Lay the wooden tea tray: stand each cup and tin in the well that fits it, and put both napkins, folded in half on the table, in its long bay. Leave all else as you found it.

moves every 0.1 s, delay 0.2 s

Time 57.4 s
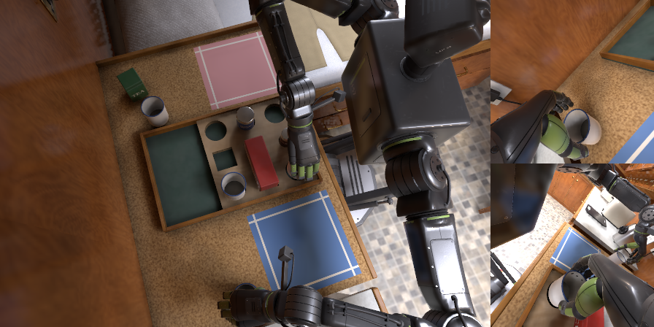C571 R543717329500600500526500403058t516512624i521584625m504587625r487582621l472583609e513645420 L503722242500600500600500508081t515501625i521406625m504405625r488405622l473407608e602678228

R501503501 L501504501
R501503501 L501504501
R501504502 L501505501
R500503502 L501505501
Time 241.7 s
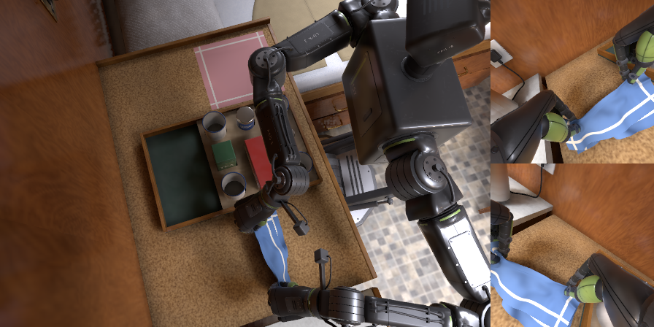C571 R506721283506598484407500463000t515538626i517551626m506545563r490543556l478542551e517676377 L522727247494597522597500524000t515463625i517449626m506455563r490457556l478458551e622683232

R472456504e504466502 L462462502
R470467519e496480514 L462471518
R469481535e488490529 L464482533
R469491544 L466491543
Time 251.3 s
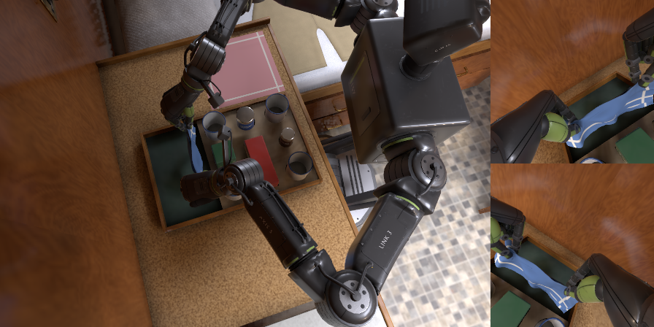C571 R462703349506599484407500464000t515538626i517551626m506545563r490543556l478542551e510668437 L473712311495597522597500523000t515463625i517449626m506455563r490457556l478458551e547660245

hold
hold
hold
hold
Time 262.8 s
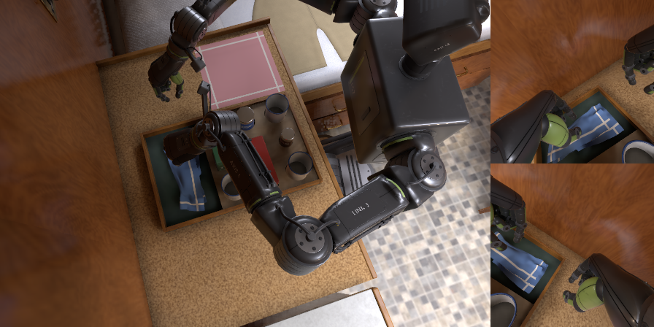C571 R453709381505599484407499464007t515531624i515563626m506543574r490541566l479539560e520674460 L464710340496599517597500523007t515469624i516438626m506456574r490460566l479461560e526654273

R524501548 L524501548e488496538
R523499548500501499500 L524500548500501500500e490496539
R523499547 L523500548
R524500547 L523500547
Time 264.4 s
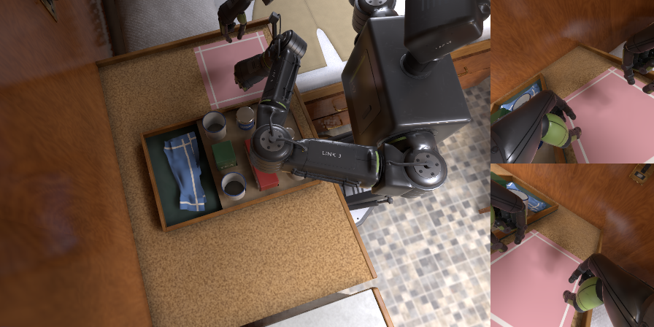C571 R494726439506598483406499465007t515531624i515563626m506543574r490541566l479539560e578674495 L504728399496598517598500522007t515469624i516438626m506456574r490460566l479461560e517675321

hold
L501499499
R501499497 L501499498
L501499497
hold
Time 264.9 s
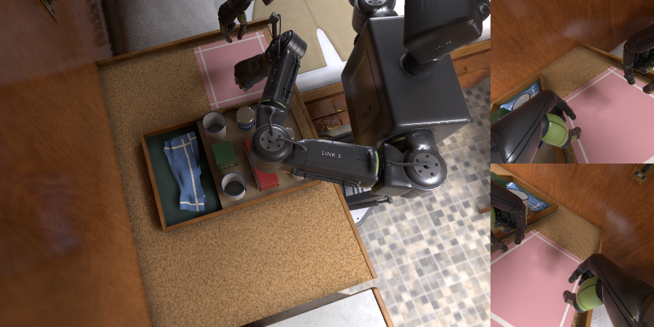C571 R493726439506598483406500465007t515531624i515563626m506543574r490541566l479539560e578674495 L504728399496598517598500521007t515469624i516438626m506456574r490460566l479461560e517675321

hold
hold
R495500503501500500500t500488500i500511499 L499504497500499500500t500511500i500489500
R489502506t500476500i500523499 L497509494t500523500i500477500e500513498
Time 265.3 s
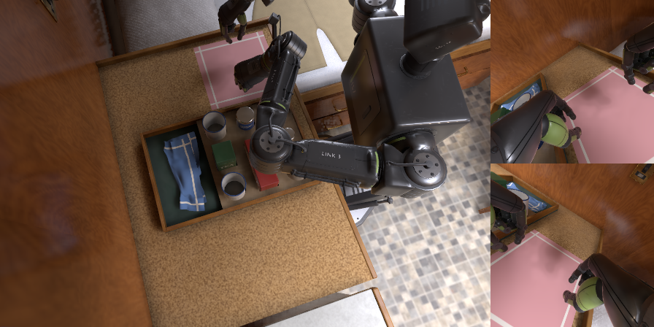C571 R493726439506598483406500465007t515531624i515563626m506543574r490541566l479539560e578674495 L503728399496598517598500521007t515469624i516438626m506456574r490460566l479461560e517675320

R492506504t500468500i499531500 L497512495t500532500i499468500e500519496
R498510501t500477500i500523500 L499512498e501517500
R501510500 L501510499e501513501
R502508499 L502508499e502514503
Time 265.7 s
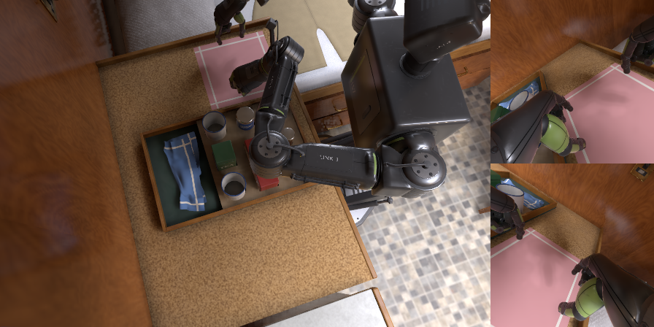C571 R490729441506599484406500465052t515501625i515594626m506543574r490541566l479539560e575675495 L502733397497598517597500522052t515498625i515406626m506456574r490460566l479461560e517681319

R502505499 L501505499e502514501
R501503499 L500503499e502511502
hold
hold
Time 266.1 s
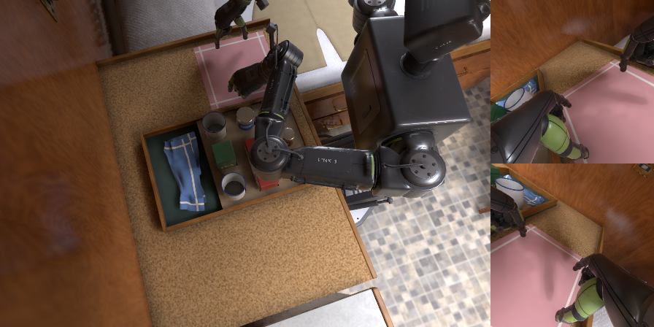C571 R490732441506599484406500465057t515497624i515596625m506543574r490541566l479539560e575675495 L502736397496599517597500522058t515503625i515404626m506456574r490460566l479461560e518686319

hold
R501502498 L501501499
R502507498500499500500 L501506499500500501500
R502509498 L501509499
R501507498 L501507499
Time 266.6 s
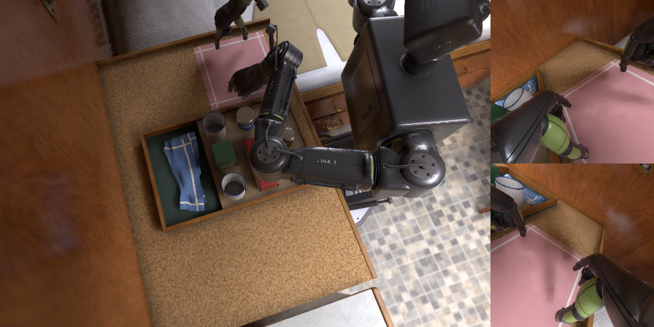C571 R490733441506599484406500465057t515497624i515596625m506543574r490541566l479539560e575676495 L502737397496598517597500522058t515503625i515404626m506456574r490460566l479461560e518688319

R501505498 L501504499
R501503499 L500503499
R502502499 L501502500
R501502499 L501503500t500497500i501501500
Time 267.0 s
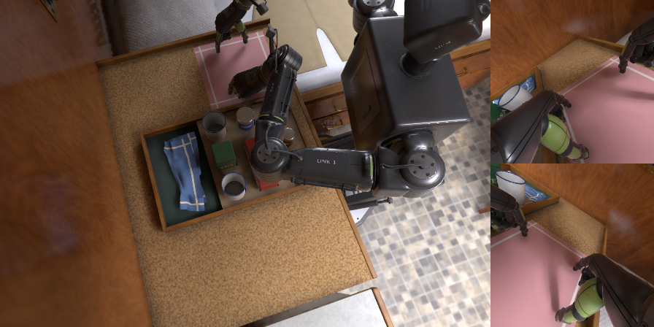C571 R490737440506599484407500464057t515497624i515596625m506543574r490541566l479539560e574676494 L502740397495598517597501522058t515503625i514404626m506456574r490460566l479461560e518689319

R501502498 Lt501492501i501506501m500500498r500500498l500500498
R501503499 L501502499t501489501i501509501m500500497r500500497
R501504499 Lt501490501i501508501m500500497l501500497
R501503499500500499500 Lt500493501i500505501m500500497r500500497
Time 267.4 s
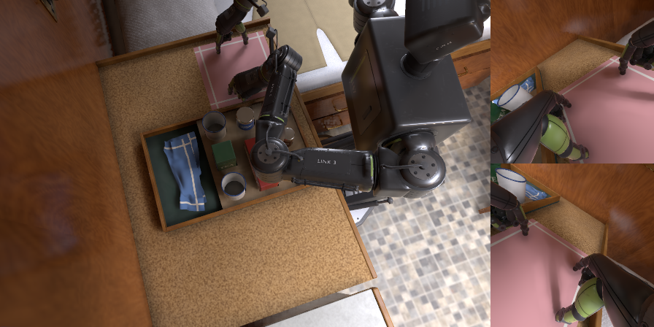C571 R490738440506599484407500464057t515497624i515596625m506543574r490541566l479539560e574676494 L502740397495598517597501522057t515503624i515404626m506456573r490460565l479461559e518689319

Lt500496500i500502500m500500497r500500497l501500498
R501503499500500499500 Lt500497500i500501500m500500497l500500498
L500502499t500498500i500500499r500499499l500499499
Lm500500501
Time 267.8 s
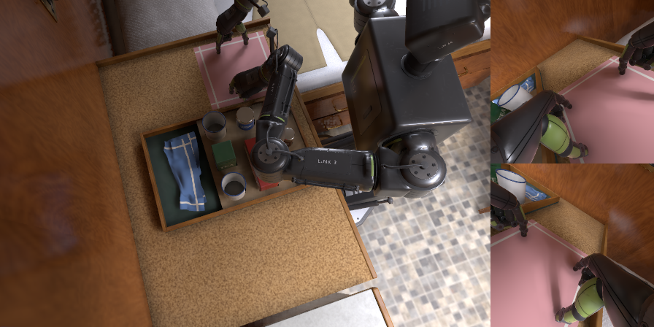C571 R491738440505598483407498464057t515497624i515596625m506543574r490541566l479539560e575676495 L503740398495598517598501522053t515500625i515407626m506456569r490460561l479461556e518689319

R501502499501500499500 Lm500500502r500499501l500500501
Lm500500503r500500502l500500502
Lr500500502
R501502499500500499500 Lm500500502r500500502l500500502
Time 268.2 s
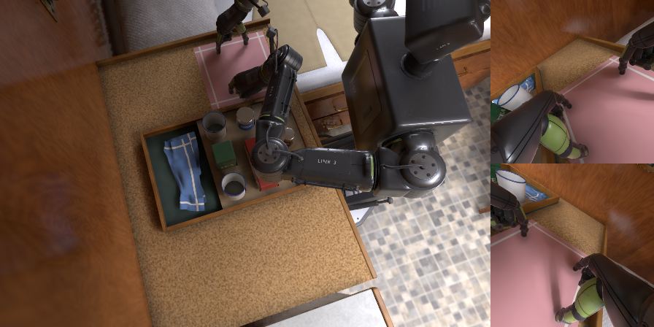C571 R491738440504599483406498465057t515497624i515596625m506543574r490541566l479539560e575676495 L502740398496598517598500522054t515500624i515407625m506456569r490459561l479460556e518689319

hold
Lm500500502r500500501
L500501499500500500500
R501503498 L500502499500500499500r500500501
R501503498500500500500
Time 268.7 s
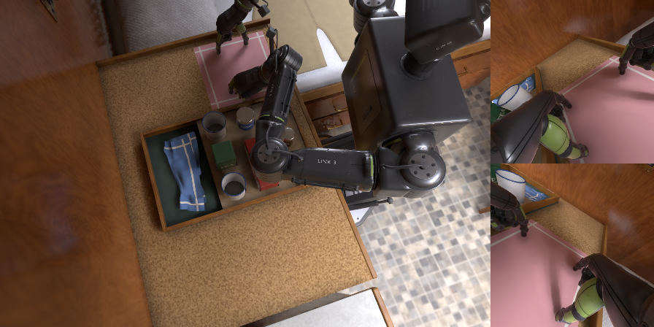C571 R491738440504598483406498465057t515497624i515596625m506543574r490541566l479539560e575676495 L502740398496598517598500522054t515500624i515407625m506456573r490459564l479460558e518689319

L500502499500500499500l500501501
hold
R501502499
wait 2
Rt500506500i500494500 Lt500497500i500502501
Rt500512500i500488500 Lt501492500i501507501m500500499r500500499l500499499e502509501
Ri500488500 Lt501489500i501510501m500500497r500500497l501499497
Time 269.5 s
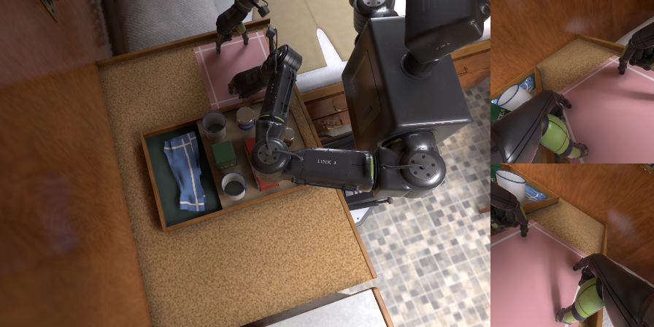C571 R491738440504598483406498465058t515497624i515596625m506543574r490541566l479539560e575676495 L502740398496598517598500522052t515499625i515407625m506456573r490459565l478461559e518689319

Rt500514500i500487500 Li501510500
Rt500514500i500486500 Lt500491500i501511500m500500497r500500497l501499498
Rt500514500i500486500 Lt500491500i501512500m500500497r500500497l500500498
Rt500513500i500499500 Lt500491500i500511500m500500497l500500498
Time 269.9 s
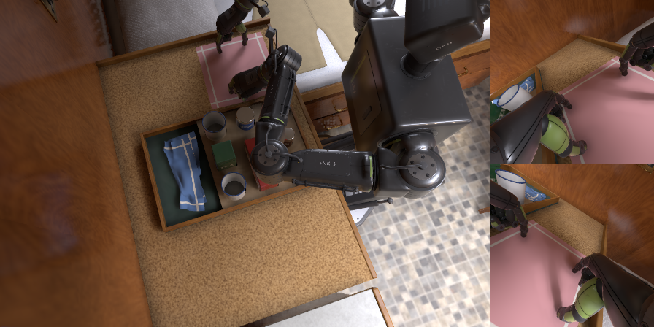C571 R490738440504598483406498465047t515504624i515588625m506543574r490541566l479539560e575676495 L502740398496598517597500522044t516492625i515410626m506456570r490459562l479460556e518691319

Rt500512500 Lt500491500i500511500m500500497r499500497l500500498
Rt500502500i500498500 Lt500491499i500511499m500500497l500499498
Rt500505500i500492500m500500499r500500499l500500499 Lt500491499i500510499m500500497r500499497l500499498
Rt501509500i501487500m500500497r500500497l501500497 Lt500491499i500510499r500499498l500499498
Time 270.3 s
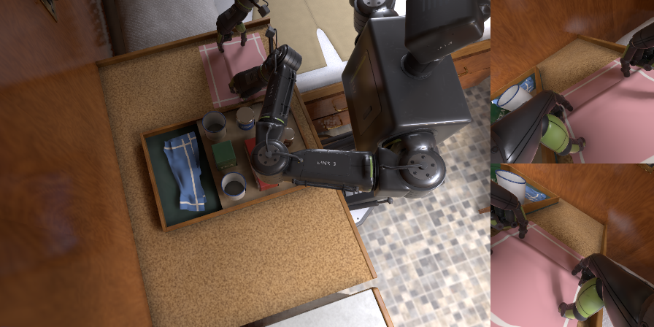C571 R491738440505598483406498465039t515510624i515584625m506543574r490541566l479539560e575676495 L502740398496598517598500522035t516486625i515417626m506456566r490459559l479460554e518691319

Lt500491499i501510499m500499498
Rt500511499i501489499m500500497r500500497l501500497 Lt500492499i501511499r500499499l500499499
Rt500511499i501490499m500500497r500500497l501500497 Lt500494499i500511499
R502504499t500512499i500491499m500500497 Lt500495499i500511499r500498499
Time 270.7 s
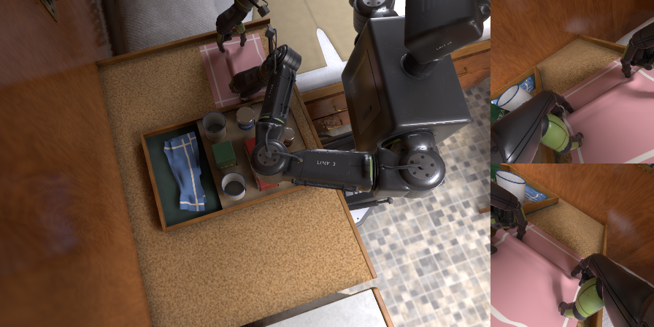C571 R490738440504598483406498465034t516511625i515578626m506544571r490540563l479539557e575676495 L502740398496598517597500522023t516477624i516422625m506456563r490458557l478459551e518691319

Rt500512499i500493499m500500497r500500497l500500498 Lt500496500i500510499
Rt500513499i500493499m500500497l500500498 Lt499507502i499500501m500500502r500500502l501501502
Rt500513499m500500497r499501497 Lm500501508r500503507l501502506
Rt500514499i500496500m500500497l500501498 Li499497501
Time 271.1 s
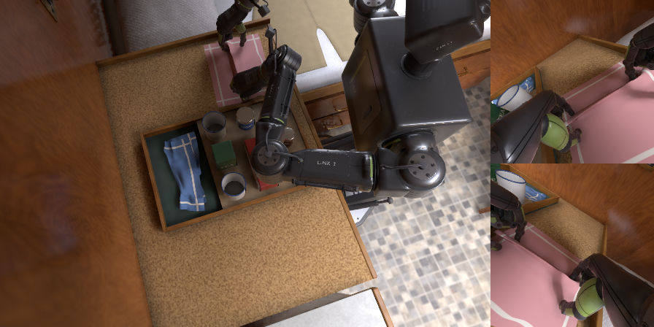C571 R491738440505598483406499465027t516514624i516569624m506544567r491540559l479539554e575676495 L502740398496598517597500522014t516471623i515429625m506455563r490457556l478458551e518691319

Lt500506500m500500506
Rt500511499i500499500m500501498r500501499l500501499 Li500498500m500500502r500500502l500500502
Ri500501500m500501500r500502499l500501500 Lt500504500m500500502r500500502l500500502
Rt500509499i500502500m500500501r500501501l500501501 Lt500501500m500500502r500500502
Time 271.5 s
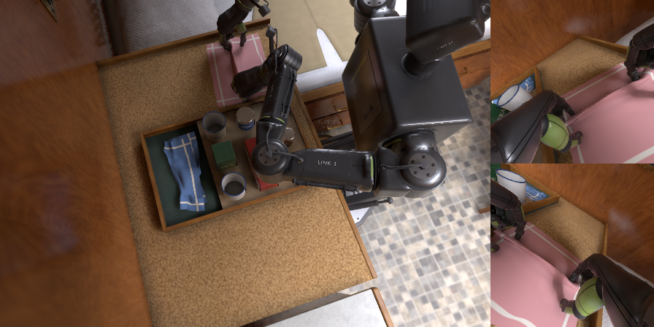C571 R491738440505598483406499465023t516516624i516564624m506544564r490541557l479540552e575676495 L503740398496598517598500522022t515479624i515427625m506456571r490460563l479460557e518691319

Rt500508500i500503501m500500503r500500503l500500502 Lt500499500m500500502r500500502
Rt500507500m500499504r500499504l501499503 Lm500500502r500500502l500501501
Ri499502501m500500504l501499503
Ri499502500m500500504r500499503
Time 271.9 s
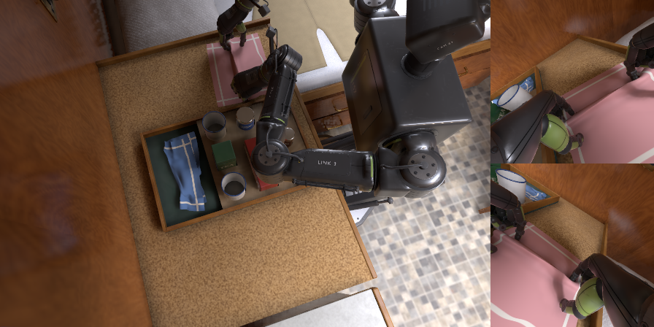C571 R491738440505598483406499465025t516515625i516566625m506544566r490542559l478541553e575676495 L503740398496598517598500522024t515480624i515427625m506456573r490460565l479460559e518691319

Rm500500503l500500502
R499503499t500511499i500498500 L499503498500500500500t500488500i500511500
R499503499500500500500t500516498i501493499m500500499r500500499l500500499
R499502499i501492498m500500497r500500497l500501498 Lt500493500i500507500
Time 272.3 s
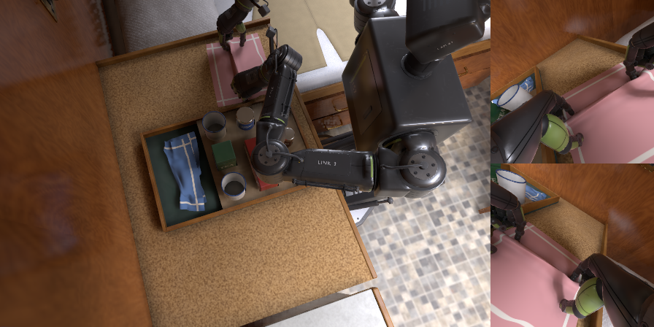C571 R491738440505598483406499465025t515515625i515567625m506544570r490541562l479540556e575676495 L503740398496598517598500522023t515480624i515427625m506457574r490460566l478461559e518691319

Rt500513498i501492498 Lt500490498i501507498m500500499r500500499
Rt500510498i500495499m500500497r500500497l501501498 Lt500485497i501509498m500500497r500500497l501500497
Rm500500497r500501497l501501498 Lt500484497i501509498
Rt500508499i500497500m500500497l500501498 Lm500500497r500500497
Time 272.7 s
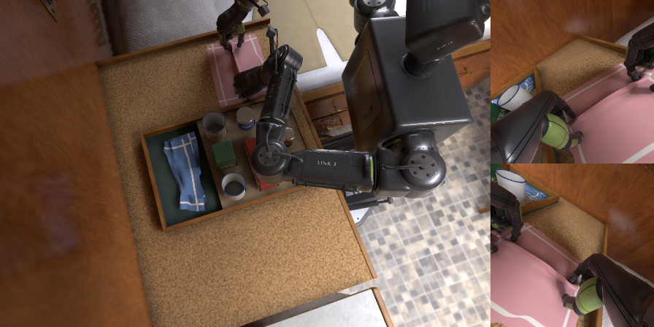C571 R491738440506598483406499465011t516525624i516560623m506543567r490541560l478541555e575676495 L503740398497598518598499522015t516476625i516437625m506457574r490460566l478461559e518691319

Rt500506499i500497500m500501498r500501498l500500498 L498503498t500489497i500503499m500500497r500500497l501499497
Rt500507499i500497500m500501498l500500498 Lt500491498i500503499m500500497r500500497
Rt500508498i500497499m500501499r499501499 Lm500500497r500500497
Ri501496499m500501499 Lm500500497r500500497l500500498
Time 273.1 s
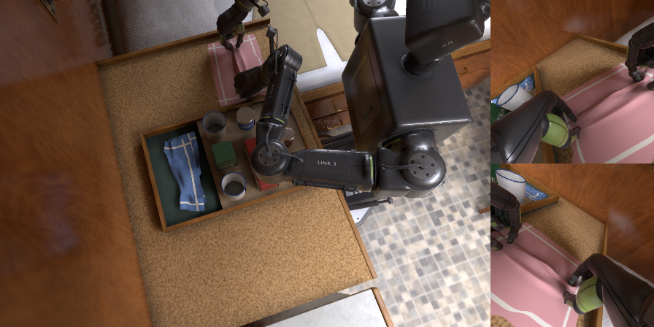C571 R491738440505598483406499465004t516531623i516556623m507544564r490542557l478541552e575676495 L503740398497598517598499522000t516465623i517445623m506456569r490460561l479460555e518691319

Rt500505499 Lm500500497l500500498
Lt500496499i500498501m500500497r499499498
Rt500503500 Lt499498500i499497502m500499498l500499499
Ri500499500 Lt499499500i499496502m500499500r499498500l500499500
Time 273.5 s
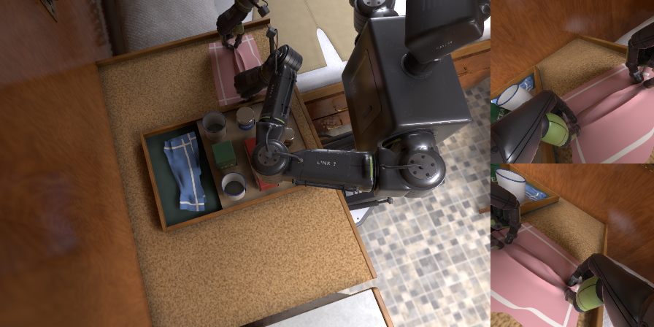C571 R491738440505598483406499465000t516536622i517553623m507545563r489542556l478541551e575676495 L503740398497598517598499522000t516464623i517447622m507456566r491460558l479460553e518691319

Lm500500502r500499501l500500501
Rt500502500i500500501 Lm500501503r500500502l500501502
Rt499500500i499502501m500500501l500500501 Lt500499500m500501504r500500503l500501503
Rm500499502r500500501 Li500499500r500500503
Rt499499501i499502501m500499503r500499502l501499502 Lt499500500m500500503r500500503l501500503
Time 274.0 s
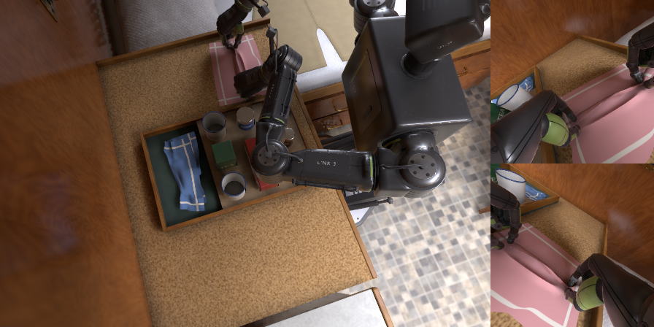C571 R491738440505598483406499465000t516536623i517553623m507545563r489542556l478541551e575676495 L503740398497598518598500522000t516465624i516443624m507456567r490459559l478460554e518691319

Ri500502501m500499504r500499503l501499503 Li499498500m500500503
Rt500498501i500502501m500500504r500499504l501499503 Lr500501502
Rm500500504l501499503 Lt499500500i500499501l500501501
Rt499500500i499500500m500500504r500499503l500499503 L499502498m499500501
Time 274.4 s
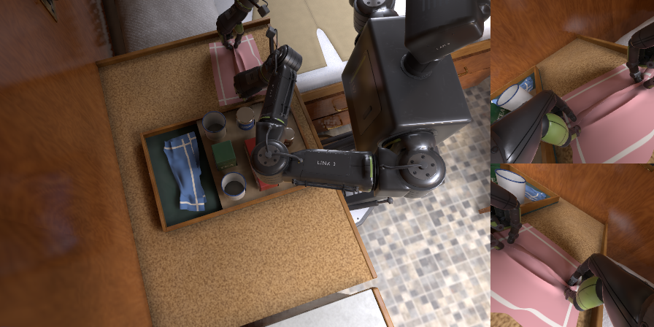C571 R491738440505598483406499465000t516536623i517555624m507544566r490541559l478540554e575676495 L503740398497598518598500522001t516466624i516442624m507457571r490459563l479460557e518691319

Rt500504499i501496499m500500502r500500501l500500501 L499498498r500500501l500500501
R501502499t500507498i501493498m500500498r500501498l500501498 L500493499m500500501
Rr500500497 L500488499
Rt500507498m500500497r500501497l501501498 L501486499t500502500i499497500m500500502r500500502l500500501
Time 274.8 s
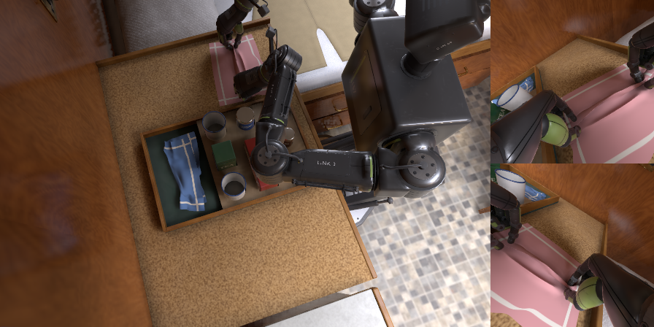C571 R491738440505598483406499465000t516536623i517553624m507544570r490541562l478540556e575676495 L502739397496598517598500522002t515466624i516442625m506457572r490460564l478461558e518691319

Rt500507498m500500497r500501497l501501498 L500488499
Ri501496499m500500497l500501498
Rm500500497r500501497 Li500499500
R500499499l500500498
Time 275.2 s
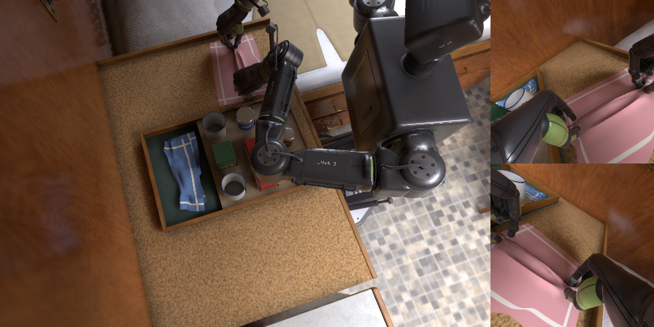C571 R491738440505598483406499465000t516536623i517551624m507544566r490542558l479541553e575676495 L502734398496598517598500522004t515467624i515439625m506457574r490460566l478461559e518689319

Rt500508498m500501498
Ri500495498
hold
hold
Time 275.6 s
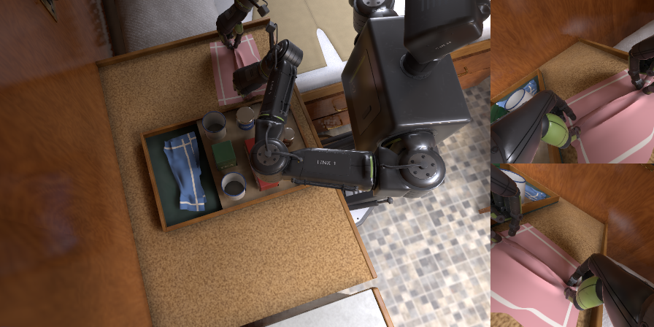C571 R491738440505598483406499465000t516537624i517551624m507545563r490543556l478541551e575676495 L502734398496598517598500522005t515467624i516439625m506457574r490460566l478461559e518689319

L501498499t500502500i500498500
Rt501513496i502490496 L500496501502500500500t500511500i499488500
Rt501516494i502487494 L499494503503499501500i499489500
R501497499 L498493505504499501500
R501494499t502516494i503486494 L498492506504499501500
R501490499t501511497i502491497 L498492505504499501500
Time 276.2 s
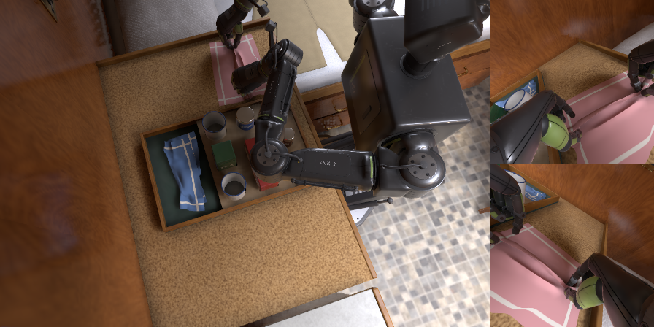C571 R491738440505598483406499465000t515537624i517551624m507545563r490543556l478541551e575676495 L502733399496598520597500523019t515477624i515429625m506457574r490460566l478461559e518689319

R501487499t500506498i500496498 L499493504503499501500
R501484499t499506498i498495498 L500496502502500501500
R501483499t500507498 L501498500
R500483499
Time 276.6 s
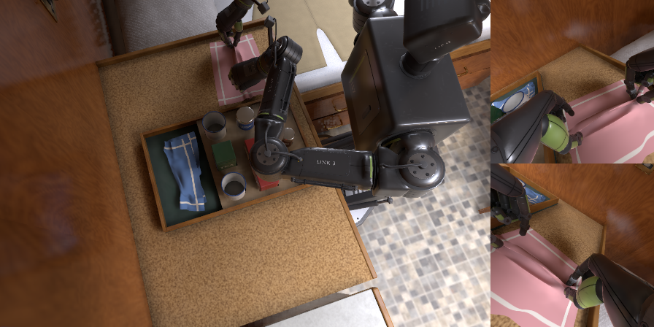C571 R491734440505598483406499465000t515538624i517552624m507545563r490543556l478541551e576675495 L500730402494597525597500524021t515478624i515428625m506457574r490460566l478461559e518688319

R501486499
R501492499
hold
hold
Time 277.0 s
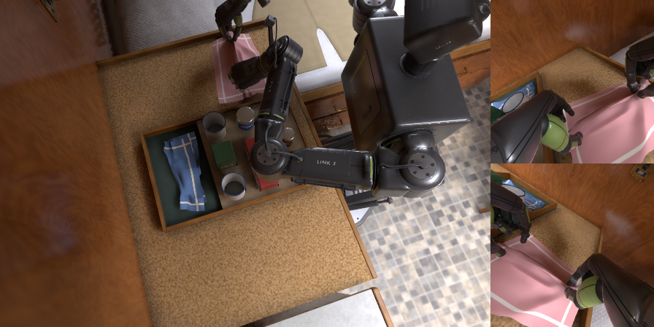C571 R491728440505598483406499465000t515538624i517552625m507545563r490543556l478541551e577675495 L500730402494597525597500524021t515478624i515428625m506457574r490460566l478461559e518688319

hold
hold
hold
hold
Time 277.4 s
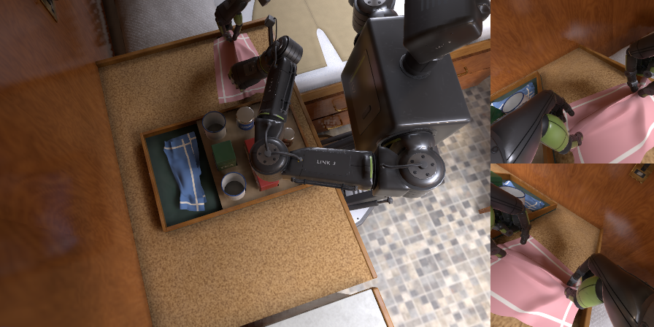C571 R491728440505598483406499465000t515538624i517552625m507545563r490543556l478541551e576675495 L500730402494597525597500524021t515478624i515428625m506457574r490460566l478461559e518688319

hold
hold
hold
hold
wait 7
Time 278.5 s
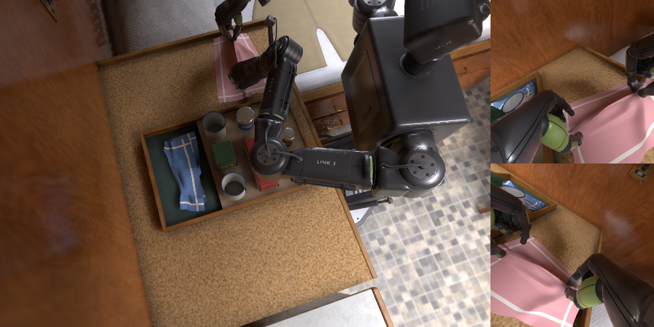C571 R491728440505598483406499465000t515538624i517552624m507545563r490543556l478541551e576675495 L500730402494597525597500524021t515478624i515428625m506457574r490460566l478461559e518688319

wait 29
R501494499 L500498501501500498500
R501490499 L500497504501501497500t501496500i501505500m500500499r500500499
R501487499 L501496505501501496500t500500501i500501500m500499500r499500500e500495504
R501486499 L501496505501501496500t500496500i500504499m500500499r500500499e499490503
R501487499 L501496504501501497500t500500501i500499500m500500501r500500501e499490503
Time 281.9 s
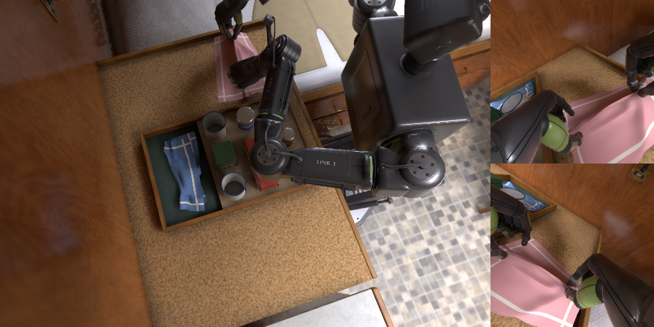C571 R491725440505598483406499465000t515538624i517552624m507545563r490543556l478541551e577674495 L500730403497597526597497523018t515477624i515430625m506457574r490460566l478461559e518688320

R501491499 L501497503501501498500i500499500e499491502
R501494499 Lt500501500
L501499499500500499500
hold
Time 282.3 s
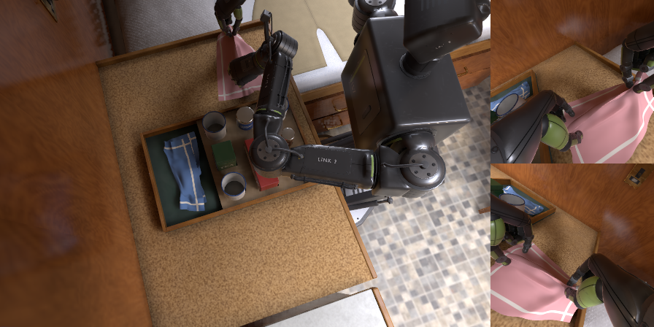C571 R491721440505598483406499465000t515538624i517552624m507545563r490543556l478541551e577674495 L500729405502596527597492522018t515476625i515430625m506457574r490460566l478461559e517684320

hold
hold
hold
hold
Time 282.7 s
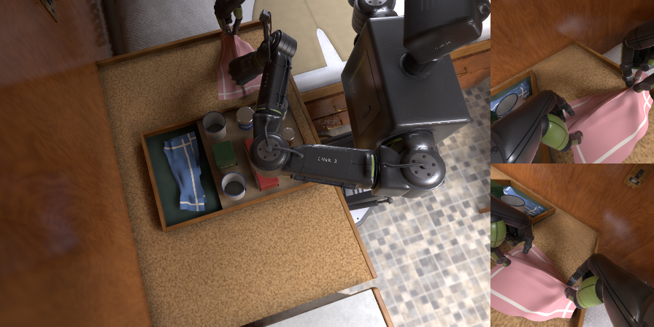C571 R491721440505598483406499465000t515538624i517552624m507545563r490543556l478541551e577674495 L500729405502596527597491522018t515476624i515430625m506457575r490460567l478461559e517684320

hold
hold
hold
R501494499 L500497502501500502500
R501489499 L499495504503500503500
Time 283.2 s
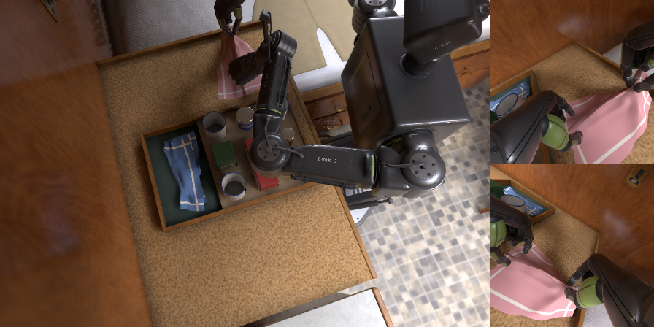C571 R491721440505598483406499465000t515538624i517552624m507545563r490543556l478541551e577674495 L500729405502596527597491522018t515476624i515430625m506457575r490460567l478461559e517684320

R501485499 L500494505503499504500
R501484499 L500494504503499504500
R500485499 L500495503503500503500
R500489499 L500497502502500502500
